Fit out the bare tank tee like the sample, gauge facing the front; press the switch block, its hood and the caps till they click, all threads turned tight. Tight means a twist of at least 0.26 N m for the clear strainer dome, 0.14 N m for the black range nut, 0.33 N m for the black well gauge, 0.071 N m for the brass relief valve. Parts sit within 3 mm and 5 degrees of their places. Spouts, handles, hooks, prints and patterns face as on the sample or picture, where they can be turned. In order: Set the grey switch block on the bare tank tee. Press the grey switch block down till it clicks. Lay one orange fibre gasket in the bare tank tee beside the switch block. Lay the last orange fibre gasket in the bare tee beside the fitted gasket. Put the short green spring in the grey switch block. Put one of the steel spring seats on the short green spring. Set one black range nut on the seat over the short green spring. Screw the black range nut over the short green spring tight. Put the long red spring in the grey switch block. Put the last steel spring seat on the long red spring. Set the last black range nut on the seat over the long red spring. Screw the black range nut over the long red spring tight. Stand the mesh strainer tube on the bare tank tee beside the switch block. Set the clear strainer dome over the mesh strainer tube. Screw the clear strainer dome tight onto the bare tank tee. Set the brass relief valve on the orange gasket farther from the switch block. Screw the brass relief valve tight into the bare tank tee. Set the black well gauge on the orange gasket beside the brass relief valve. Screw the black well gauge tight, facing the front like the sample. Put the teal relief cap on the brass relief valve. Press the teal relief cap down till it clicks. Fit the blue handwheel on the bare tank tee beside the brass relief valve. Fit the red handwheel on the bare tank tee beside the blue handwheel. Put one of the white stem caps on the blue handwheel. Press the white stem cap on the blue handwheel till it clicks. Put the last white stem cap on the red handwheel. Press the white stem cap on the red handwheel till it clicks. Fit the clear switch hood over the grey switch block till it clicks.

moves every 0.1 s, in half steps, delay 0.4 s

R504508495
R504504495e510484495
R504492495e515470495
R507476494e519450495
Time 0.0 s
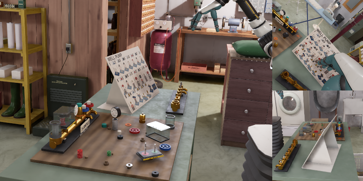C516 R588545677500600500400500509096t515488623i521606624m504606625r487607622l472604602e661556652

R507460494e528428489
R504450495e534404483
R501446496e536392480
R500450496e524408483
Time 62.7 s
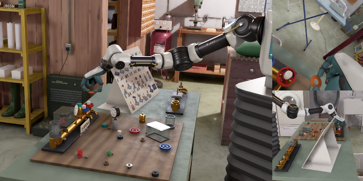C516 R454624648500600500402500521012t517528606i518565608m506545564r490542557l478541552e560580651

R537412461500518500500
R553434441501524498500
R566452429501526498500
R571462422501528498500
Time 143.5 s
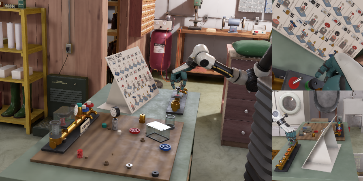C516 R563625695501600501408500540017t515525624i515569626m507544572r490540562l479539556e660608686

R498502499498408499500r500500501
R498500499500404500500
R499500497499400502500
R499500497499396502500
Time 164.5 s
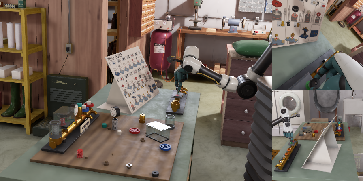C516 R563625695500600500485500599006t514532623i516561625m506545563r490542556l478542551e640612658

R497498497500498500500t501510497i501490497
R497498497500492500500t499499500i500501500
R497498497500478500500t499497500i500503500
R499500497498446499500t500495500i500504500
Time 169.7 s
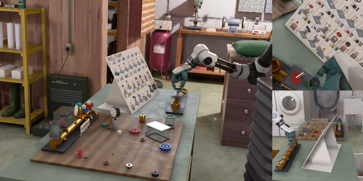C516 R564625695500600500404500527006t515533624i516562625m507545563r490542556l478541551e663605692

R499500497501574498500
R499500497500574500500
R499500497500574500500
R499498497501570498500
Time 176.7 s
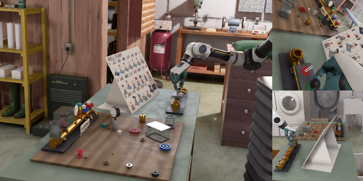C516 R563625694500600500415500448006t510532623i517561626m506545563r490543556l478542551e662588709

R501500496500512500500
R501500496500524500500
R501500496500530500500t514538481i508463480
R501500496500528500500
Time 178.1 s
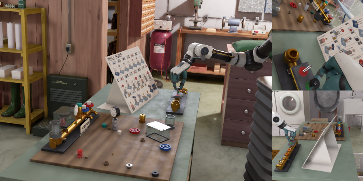C516 R563625695501600499410500457007t515531624i515561625m506545563r490543556l478542551e663588708

R501470496500504500500t501497500i500503500
R496450509502506501500t501495500i500504500
R491444529502510501500t500494500i499506500m500498503r500499502l500498503
R479460554500514500500t500496500i500504500m500499503r500498506l500499503
R471482575500518500500m500499507r500499505l501498506
R473498571500516500500l501499503
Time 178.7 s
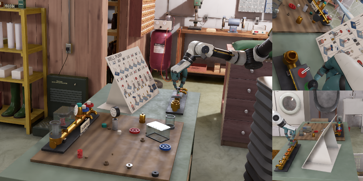C516 R563621694501600499409500459010t515529624i515563626m506545563r490543556l478542551e664587710

R479502554502512501500t500500501r500500502
R489502528502508501500m500500502r500500502l500500502
Rm500500502
Rt500501500m500500502r500500502
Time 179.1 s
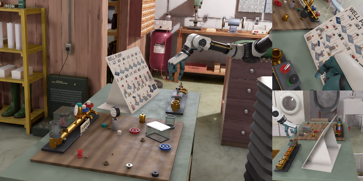C516 R559614706500600500405500468016t515525624i515568626m506543568r490541561l478540555e661580714

Rm500500502r500500502l501500502
Rm500500502
Rm500500502r500499501 B502502502
Rr500499501 B507506510
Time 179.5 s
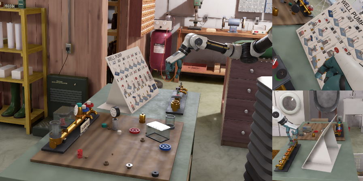C516 R557614712500600500404500473016t515525625i515568626m506543571r490541563l478540558e659580714

Rl500499500 B513513520
B520521531
B527528541
B533534550
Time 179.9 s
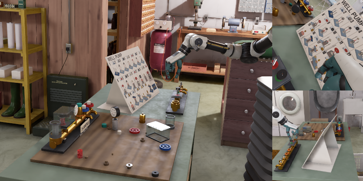C516 R556614711500600500404500472015t515525625i515568626m506543574r490541565l479540559e658580713

B537540556
B540544562
B542546567
B544549571
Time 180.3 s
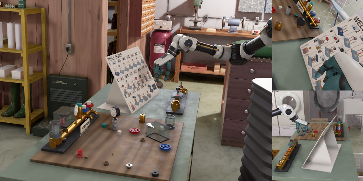C516 R536614687500600500407500462015t515525625i515568626m506543574r490540566l478539559e640580702

B545550572
B544550571
B543548569
B541544564
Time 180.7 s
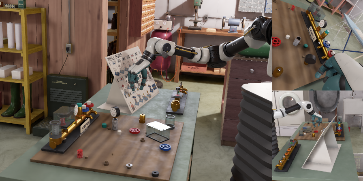C516 R505614638500600500416500445015t515525625i515568626m506543574r490540566l478539559e606580674

B538541559
B533536551
B528530544
R504500501 B522523534
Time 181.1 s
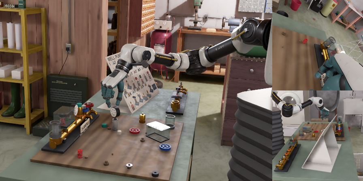C516 R482614577500600500430501429015t515525625i515568626m506543574r490540566l478539559e573580634

B516517525
B509509514
hold
hold
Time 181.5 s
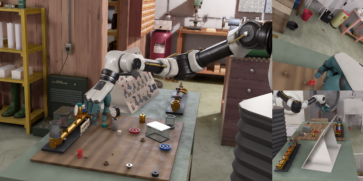C516 R474614532500600501441501419015t515525625i515568626m506543574r490540566l478539559e555579601

hold
hold
hold
hold
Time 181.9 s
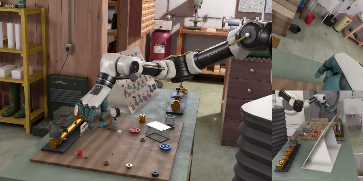C516 R473614522500600500444500417015t515525625i515568626m506543574r490540566l478539559e550579590

hold
hold
hold
R486500509500504500500
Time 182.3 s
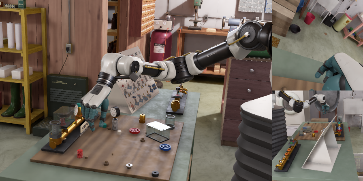C516 R474614523500600500444500417015t515525625i515568626m506543574r490540566l478539559e550580590

R466500521500510500500
R449502532500514500500
R443502536500516500500
R449502532499516502500
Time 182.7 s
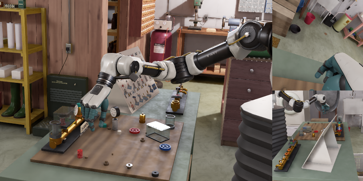C516 R473614523500600500444500417015t515525625i515568626m506543574r490540566l478539559e550580590

R460500525499512502500
R480500514
R494500504502502501500
hold
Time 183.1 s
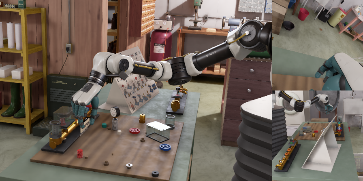C516 R463614529500600500436500423015t515525625i515568626m506543574r490540566l478539559e548580586

hold
hold
R497526501
R495556502
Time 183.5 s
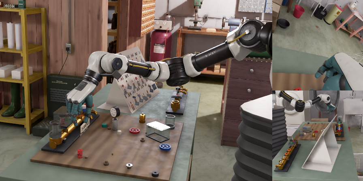C516 R459614532500600500433500426015t515525625i515568626m506543574r490540566l478539559e546580583

R497584501
R498594499
R501586498
R503566499
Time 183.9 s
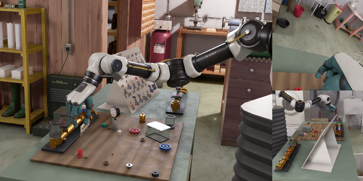C516 R459616532500600500433500426015t515525625i515568626m506543574r490540566l478539559e546581583

R503536499
hold
hold
hold
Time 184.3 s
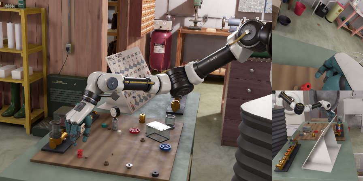C516 R458635532500600500433500426015t515525625i515568626m506543574r490540566l478539559e549588577

hold
hold
R502500501
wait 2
R503500499
hold
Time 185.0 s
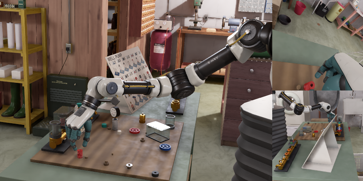C516 R458637533500600500433500426015t515525625i515568626m506543574r490540566l478539559e549590575

hold
R503512499500502500500
R503524499
R503530499
R503524499
R503514499
R503506499
hold
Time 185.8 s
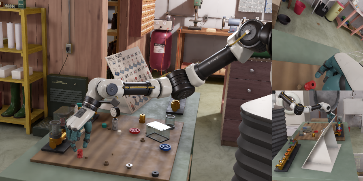C516 R458640532500600500433500426015t515525625i515568626m506543574r490540566l478539559e550591574

hold
Rt500506500i500494500
hold
R500500500498500499500t500506500i500494500
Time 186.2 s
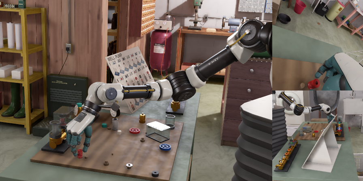C516 R458643532500600500433500426015t515525625i515568626m506543574r490540566l478539559e550592573

Rt499505500i500494500
Rt500505500i501494500
R503502499t500504498i500495498
Rt501508497i501492497m500500497r500500498l501501498
R503500499t501511496i501490496r500500497
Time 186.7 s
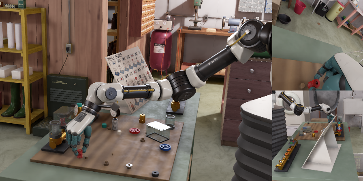C516 R458643532500600500433500426007t515531625i516563626m506543574r490540566l478539559e550592573

R503486499m500500497l501501497
R503472499t501509498i501491498m500500497r500500497
R503454499t501505499i501495499m500500497r500500497l500500498
R503440499m500500497l500500498
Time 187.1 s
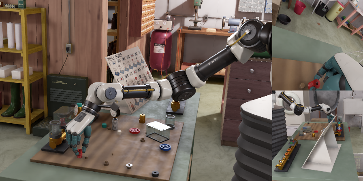C516 R458643532500600499433500426005t515532624i515561625m506543573r490540565l479539558e550592573

R502422501m500500497r500501498l500500498
R502408501l500501498
R503402499
R503406499
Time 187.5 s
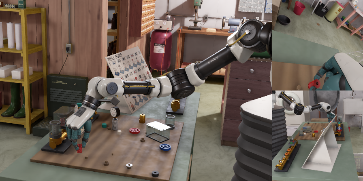C516 R458636532500600499433500426005t515532624i516561626m506544569r490540561l479540555e549590575

R503422499
R503442499
R503470499
hold
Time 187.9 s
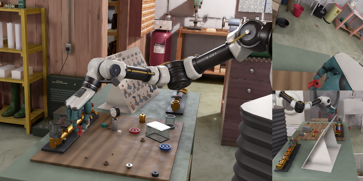C516 R458620533500600499432500426005t515532624i516561626m507544567r490541560l478541553e547583581

R503500499
hold
hold
B499500498
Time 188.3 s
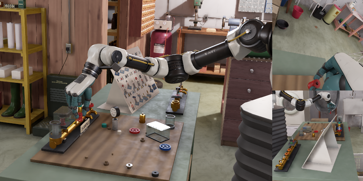C516 R458608532500600499433500426005t515532624i516561626m507544567r490541560l478541553e545578584

B497499490
B494497479
B490496467
B486495457
B483494448
B481493441
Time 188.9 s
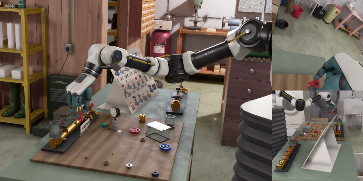C516 R458608535500600500432500427005t515532624i516561626m507544567r490541560l478541553e546578585

B479493434
B477493429
B476492424
B476492422
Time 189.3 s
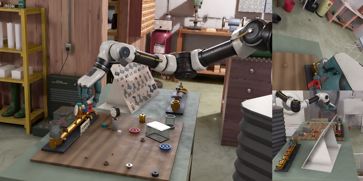C516 R464608558500600499425500434005t515532624i516561626m507544567r490541560l478541553e559577602

R503500499 B475492421
B476492425
B476492427
B478493431
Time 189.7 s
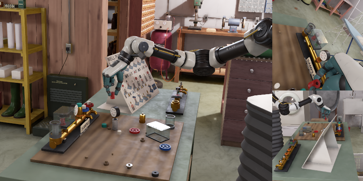C516 R482608601500600499413500451005t515532624i516561626m507544567r490541560l478541553e584577625

B480493437
B483494444
B486495454
B488496463
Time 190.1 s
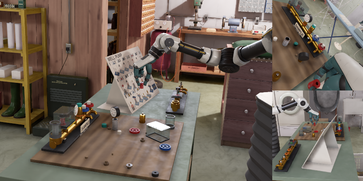C516 R517608650500600499403500476005t515532624i516561626m507544567r490541560l478541553e618578644

B491497473
B495498484
Rt502506499l500500501
hold
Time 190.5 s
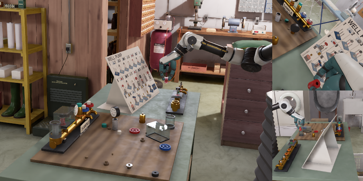C516 R545608674499600499400499491005t515532624i516561626m507544567r490541560l478541553e645578653

hold
hold
hold
hold
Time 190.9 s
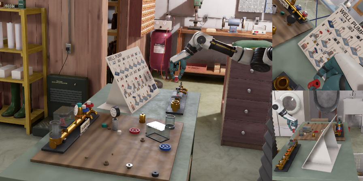C516 R558607683499600499400499498005t515532624i516561626m507544567r490541560l478541553e654578655

R516508504500504500500
R524518509502508501500
R526528510502510501500
R519530505500508500500
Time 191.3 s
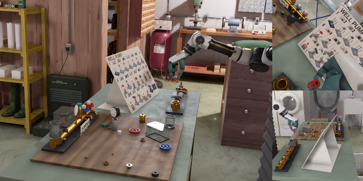C516 R557608683500600499400500498005t517532625i516561626m507544567r490541560l478541554e654578655

R510520502
hold
R500502496
Rt499506498
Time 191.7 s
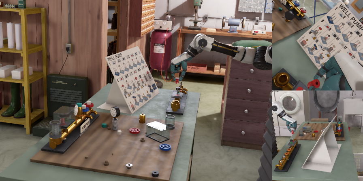C516 R560611684499600500400499503005t517532625i516561626m507544567r490541560l478541554e659576657

hold
hold
R501502498
R499506497
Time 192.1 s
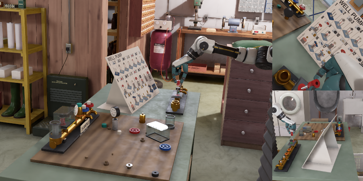C516 R562613685500600500400500505005t517532625i516561626m507544567r490541560l478541554e661576657

R499508497503500499500
R499512497
R498512499
R501512498
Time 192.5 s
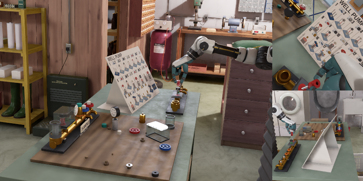C516 R562613685500600500400500504005t515532624i516561626m507544567r490541560l478541554e661576657

R501512498
R501514498
R501514498
R501512498
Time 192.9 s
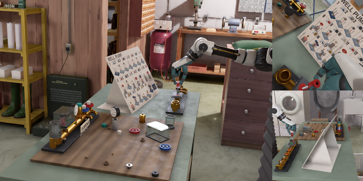C516 R561615685500600501400500504005t515532624i516561626m507544567r490541560l478541554e660578656

R501512498
R501512498
R501512496
R501514496
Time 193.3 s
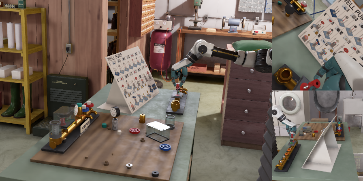C516 R561618685500600501400500504005t515532624i516561626m507544567r490541560l478541554e660579655

R501514498
R501514498t501505499
R499512497
R501512498
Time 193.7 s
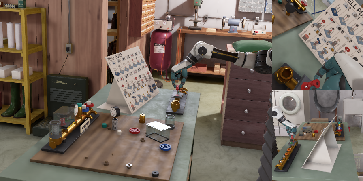C516 R561620685500600501400500504005t515532624i516561626m507544567r490541560l478541554e659580654

R501512498
R501514498
R501514498
R501512498
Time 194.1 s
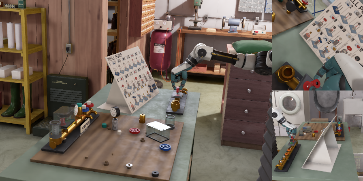C516 R561623685500600501400500504005t516532624i516561626m507544567r490541560l478541554e659582653

R501510498
R501508498
hold
hold
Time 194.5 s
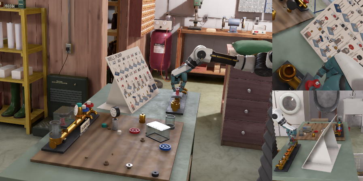C516 R561625685500600501400500504006t516532624i516561626m507544567r490541560l478541554e659583652

Rt500503499i500497499
Rt500499500i500499500
Rt500498500i500502500
R499500497t500496500i500504500
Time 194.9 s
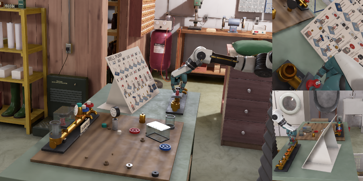C516 R561626685500600501400500504005t516531625i516561626m507544567r490541560l478541554e659583652

R499488497t500495500i500507500m500500502r500500502l500500501
R500472496i499506500m500501503l500500502
R497454490t499499500i499503500m500501504r500500503
R492444482500498500500m500501503l500500502
R478454457499496502500r500500502
R463470434499496502500m500500502r500500502l500500502
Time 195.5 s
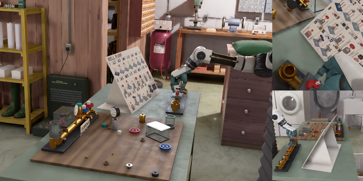C516 R561626685500600501400500504012t516527625i516565626m507544567r490541560l478541554e658583652

R454488420498494499500r500500502
R452496419m500500502
R460500431500496500500r500499501l501499501
R473500449500496500500m500500501r500499501
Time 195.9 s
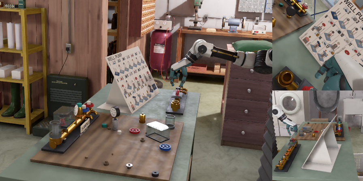C516 R559616681500600501400500503015t515526625i515568626m507545571r490541563l478541557e658580654

R487500472m499499501
hold
R501502498l500499501
hold
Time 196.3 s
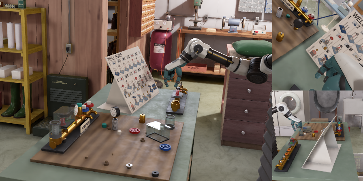C516 R551614668500600500400500500015t515526625i515568626m507544573r490541565l478541558e648590645

hold
hold
hold
B500501506
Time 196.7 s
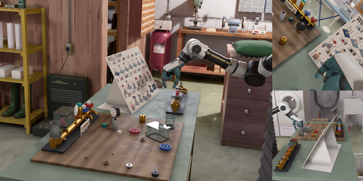C516 R548614663500600500400500499014t515526625i515568626m506543574r490540566l478539559e645592642

B500503516
B500505527
B500507537
B499509547
B499511556
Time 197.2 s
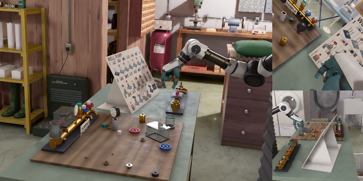C516 R547615661500600499400500498014t515526625i515568626m506543574r490540566l478539560e645592642

B499512563
B499513569
B498514574
B498514577
